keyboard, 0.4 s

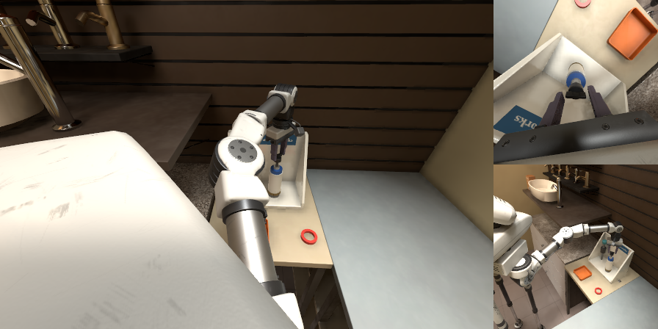R 120 414 630, 0 100 2, -70 1 -72, 45. Base. Head 50 36. Camera 1494, 0 59 81, 100 0 0

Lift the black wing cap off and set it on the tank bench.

> f1 e42 j1
